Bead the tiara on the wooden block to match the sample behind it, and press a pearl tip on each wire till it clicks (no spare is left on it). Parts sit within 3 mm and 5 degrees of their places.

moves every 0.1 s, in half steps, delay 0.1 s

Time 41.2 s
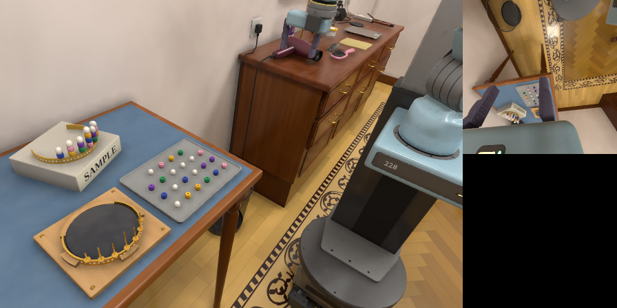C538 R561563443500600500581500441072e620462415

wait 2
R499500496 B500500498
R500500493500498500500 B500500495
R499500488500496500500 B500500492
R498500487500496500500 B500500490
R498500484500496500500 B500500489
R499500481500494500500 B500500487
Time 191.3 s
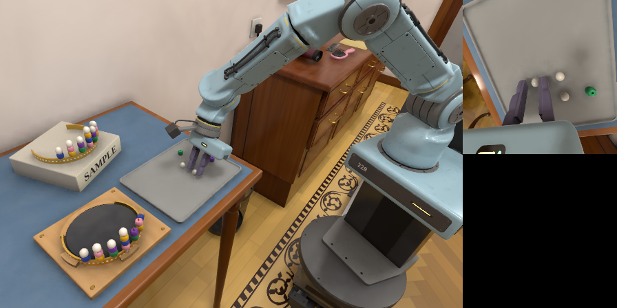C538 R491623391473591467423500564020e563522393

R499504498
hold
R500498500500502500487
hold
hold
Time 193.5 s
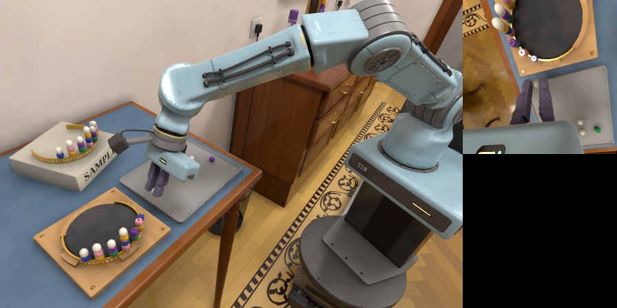C538 R473605351473591468424500564012e564535376

R482496464500498500500
R492508486
R499508496
hold
R500500500
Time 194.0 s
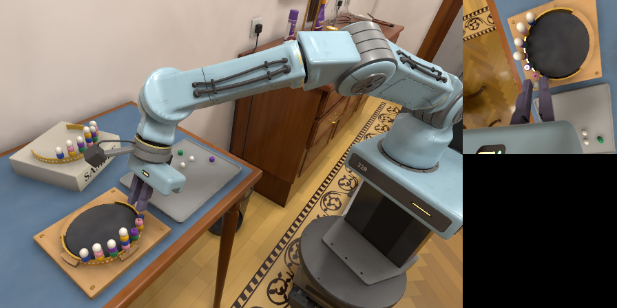C538 R470605344473591467423500564012e562540375

hold
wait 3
R500508493
R499516488501500502500
R499518488
R500514493
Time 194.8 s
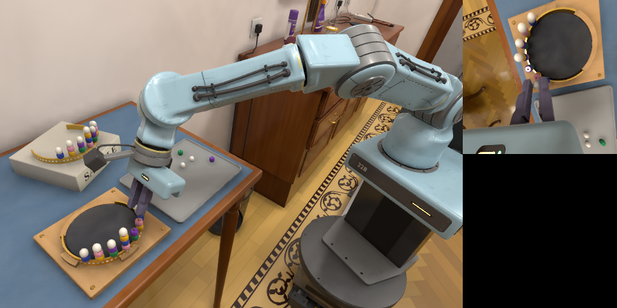C538 R470607343473591468423500564012e562542374

R499512496
R499512498
R500512500
R500516500
R500522500
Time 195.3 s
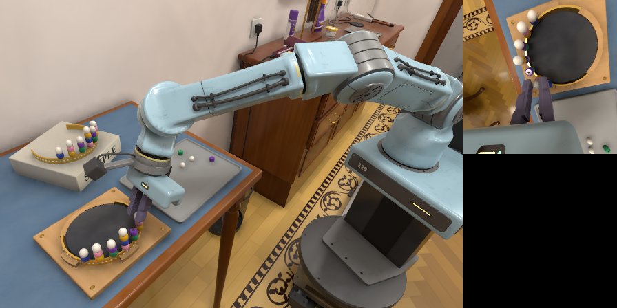C538 R470610342473590468423500564012e561543373

R501528502
R500532500
R500536500
hold
hold
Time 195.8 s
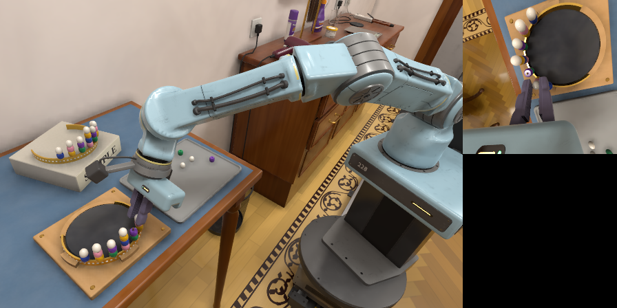C538 R470611342472590467423499564012e561544373

R500518500
R500510500
R500504500
R500502500502500499510
R500502500500500500508
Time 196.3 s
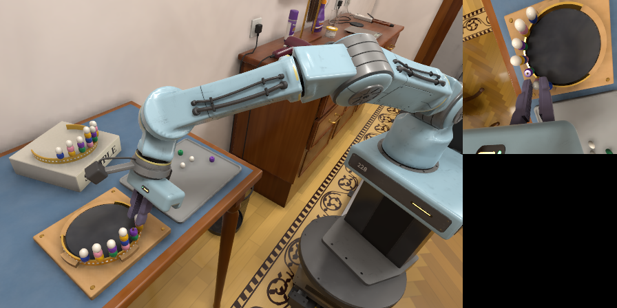C538 R469611342473591468423500564012e561544373

hold
hold
hold
R498500504
R496498505
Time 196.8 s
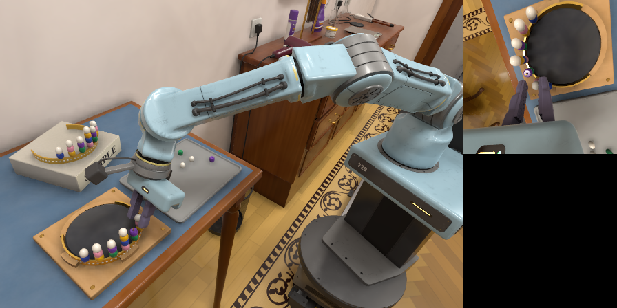C538 R469612342473590467423500564020e561544373

R498488504
R501478509
R511484539500496500500
R517500572498492501500
R521510588498492501500
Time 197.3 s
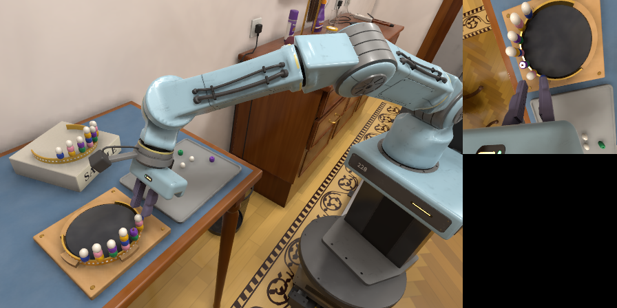C538 R471609351473590466421500562020e562537377

R524512591498490501500
R525514590498490501500
R523514594498490501500
R525514593497490500500
R525512593497490500500
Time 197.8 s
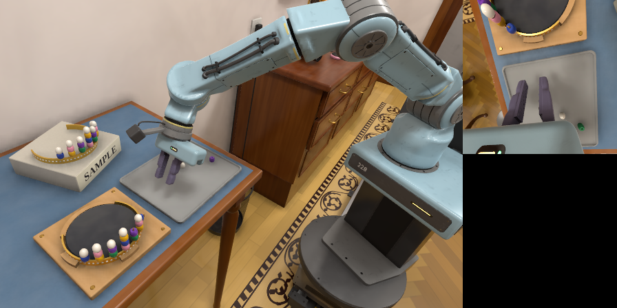C538 R478613376475589462416500554020e562527389

R524512591498490501500
R523514590498492501500
R519510575498494501500
R516508560500494500500
R511506536500494500500
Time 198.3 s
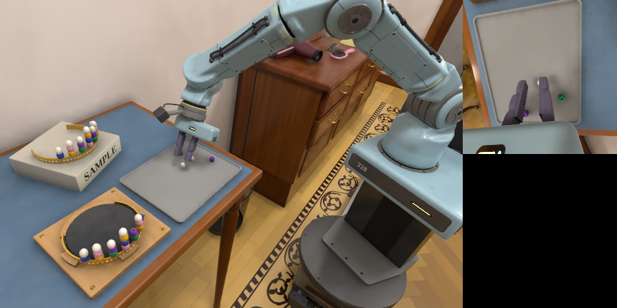C538 R484615397477588459412499548020e560523402

R505504521
R501500509
R500500503
hold
hold
hold
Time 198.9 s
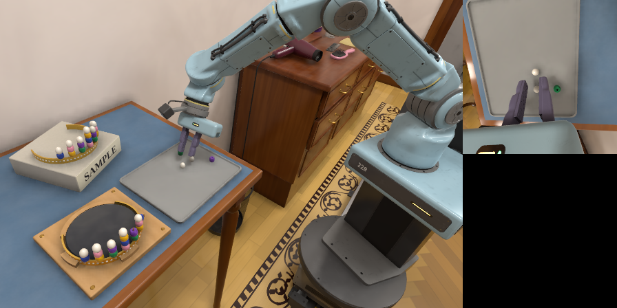C538 R484616400478588459412499547020e560523404

R496512495499500498500
R493526487
R492532486
R495528486
R497520490
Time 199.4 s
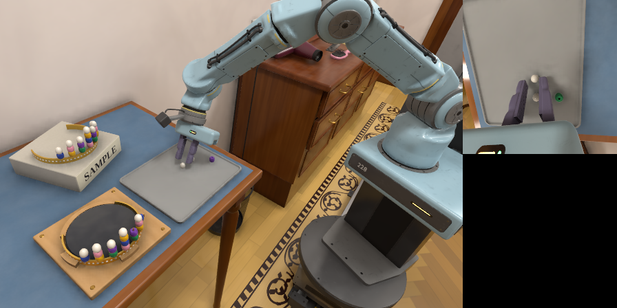C538 R483622398478588458412500547020e557527403

R499516491
hold
hold
R500500500500500500487
hold
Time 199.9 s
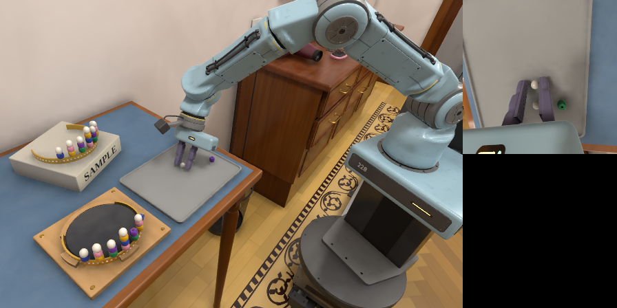C538 R483624396478588458412500547020e557529402

hold
hold
hold
hold
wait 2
R499486498
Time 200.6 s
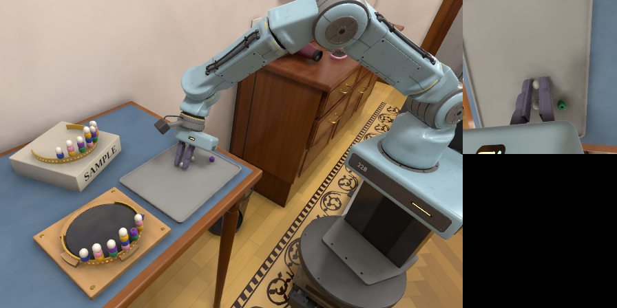C538 R483624396478588458412500547012e557529402

R497472490
R491466460
R483470428
R477472410
R478472408
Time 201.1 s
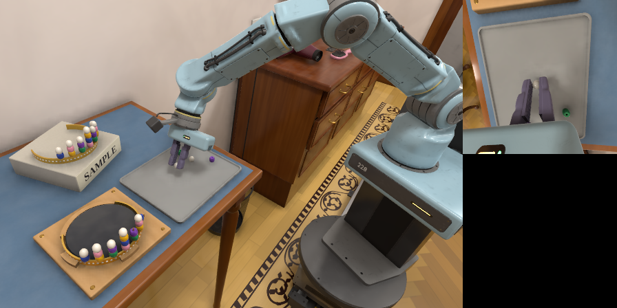C538 R479616383479588458411500547012e559527395

R477472406
R477472406
R478472405
R478472405
R478472408
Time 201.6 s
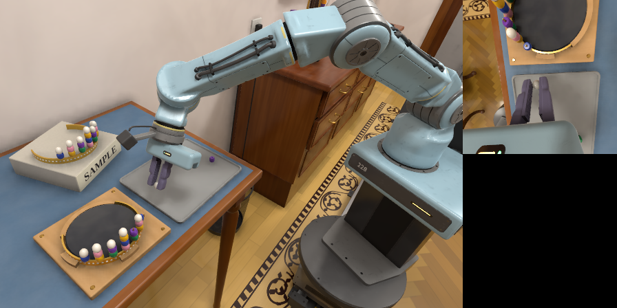C538 R473608358479588458412500547012e560534384

R476472409
R480478421
R484488437
R492500464
R497508485
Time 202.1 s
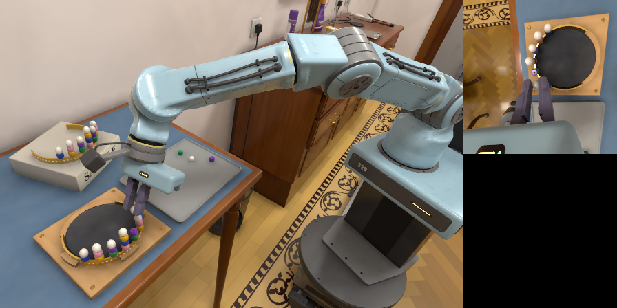C538 R469604339478588459412500547012e558545378

R499508498
hold
R500500500
hold
R500500500
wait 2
R500506493
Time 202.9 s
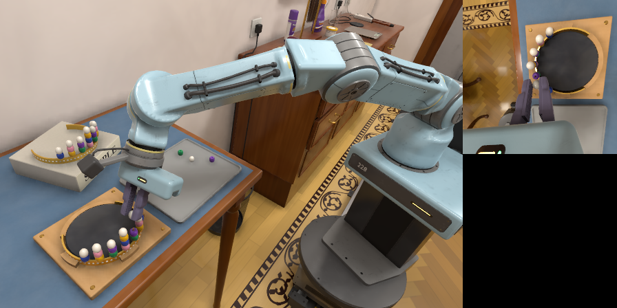C538 R469605339478588458412500547012e558546378

R501514487
R501516487
R501514492
R502512496
R502512499
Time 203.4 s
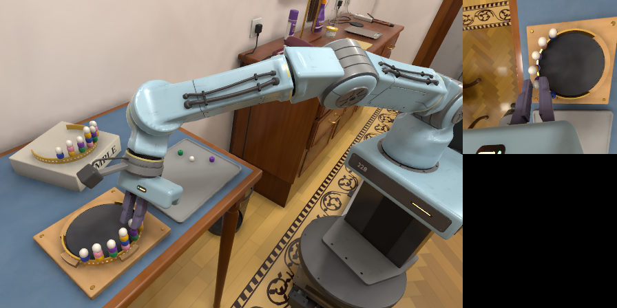C538 R469608336478588458412500547012e558548377

R500514500
R500516500
R500520500
R500526500
R500528500
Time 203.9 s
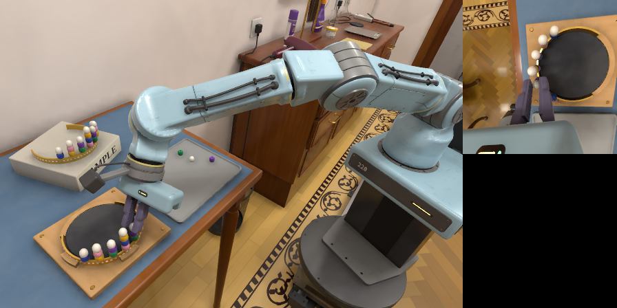C538 R469611336478588458412500547013e558549377

R500526500
R500528500
hold
hold
hold
R498516501
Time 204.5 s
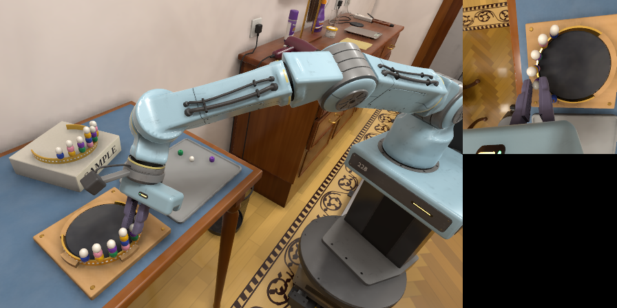C538 R469611336478588457411500547012e557550377

R498508501
R498504501
R498502501503500500510
R498500501501500502508
hold
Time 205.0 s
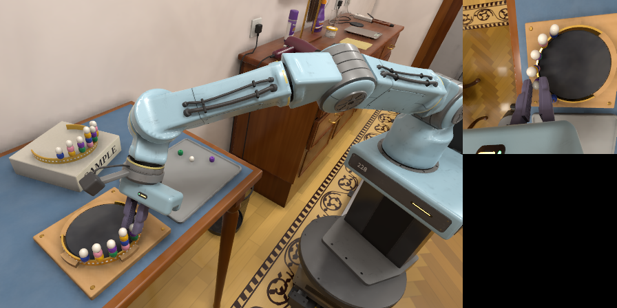C538 R469611336478588458411500547016e557550377

hold
hold
R498500501
R497498502
R498484504
R501470509500498500500
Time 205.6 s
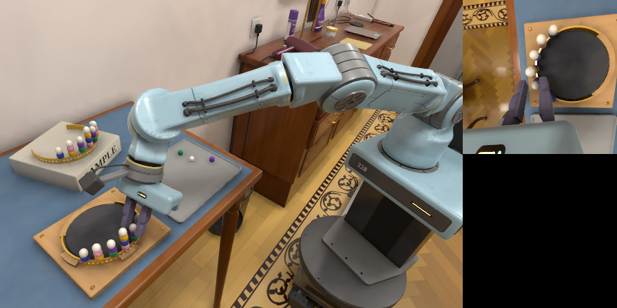C538 R468611337478588458412500547020e557549377

R508466536497494500500
R517476564494490502500
R524492589492488503500
R526510595492486503500
R527520599492486503500
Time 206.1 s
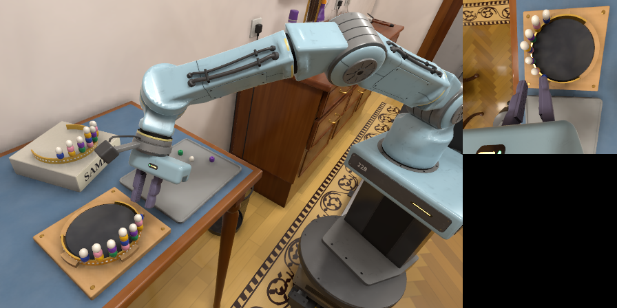C538 R472605352480586453408500539020e559534386

R527520599492486503500
R528518601494486502500
R525520600493484500500
R527520599491484501500
R527520599491486501500
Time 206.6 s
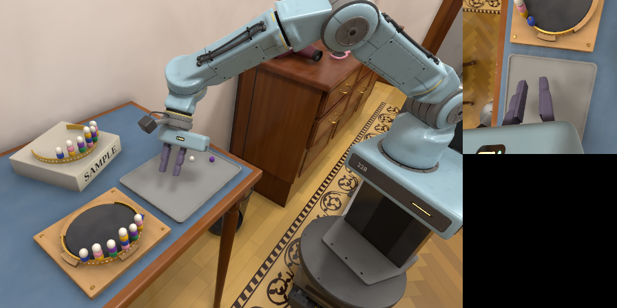C538 R480611379485582445404500526020e557527403

R526518597493486500500
R526520597493486500500
R523518587493488500500
R519514568494490502500
R513510545496492501500
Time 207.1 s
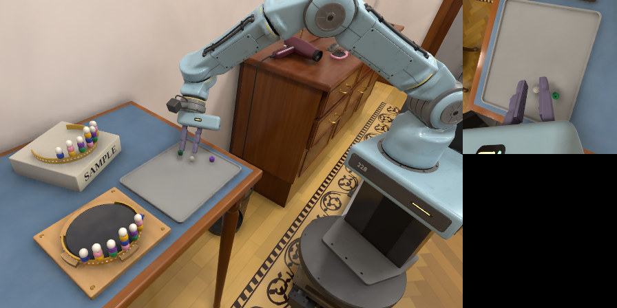C538 R487616404491577437401500514020e555528420

R508504524
R503502510
hold
hold
hold
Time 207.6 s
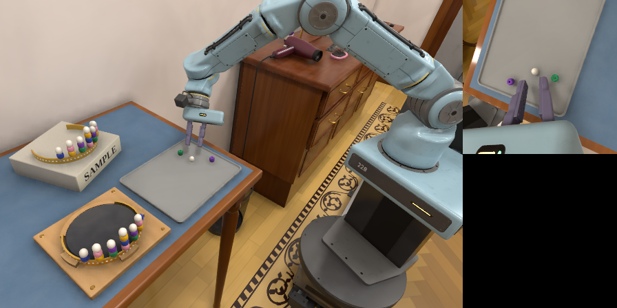C538 R488617409492577436401500512020e554529422

hold
R500510490
R499520481500498500500
R500526476
R499526478
R500520483
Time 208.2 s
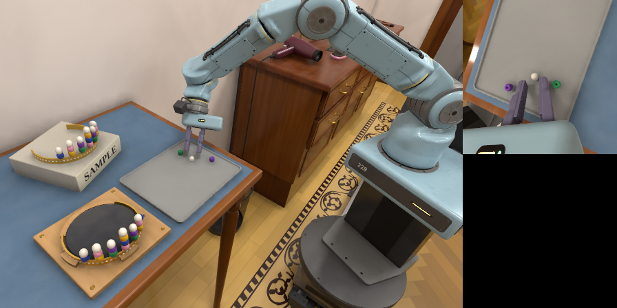C538 R488621405493577436401500511020e553532420

R500512490
R501506494
hold
hold
R501500502500500500487
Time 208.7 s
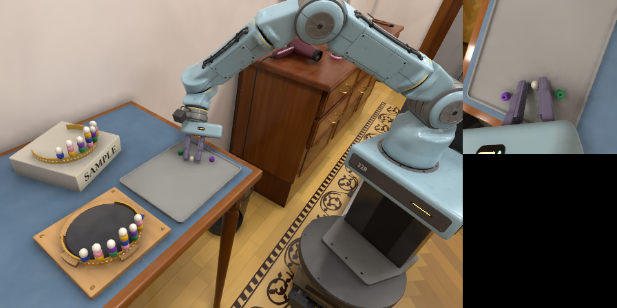C538 R488623403493577436401500511020e553533419

hold
hold
hold
hold
hold
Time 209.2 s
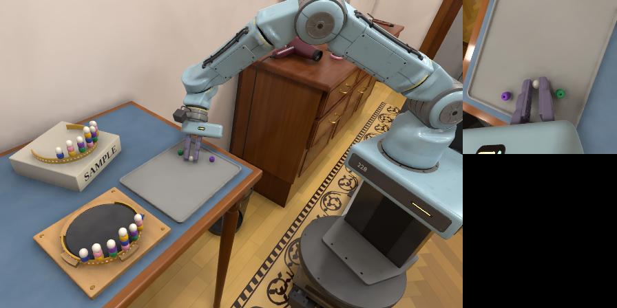C538 R488623403493577436401500511012e553533419

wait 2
R499486498
R496474491
R486470463
R476474436
R470476418
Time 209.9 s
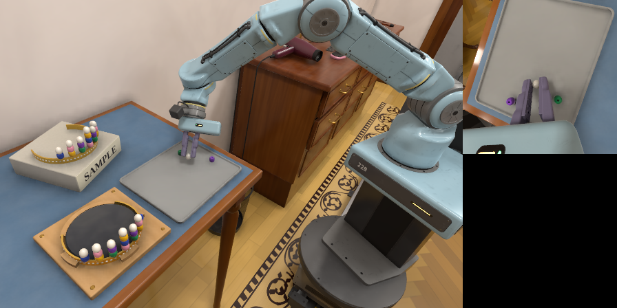C538 R485618395493577436401500511012e554531415

R469476412
R467478410
R467478410
R467478410
R467478410
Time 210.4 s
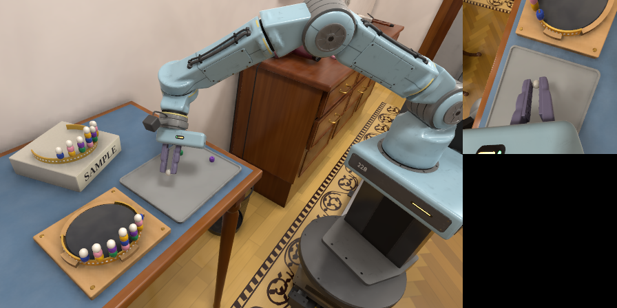C538 R476611371493577436401500511012e553536403

R469478412
R469478416
R473484428
R479492446
R488502467
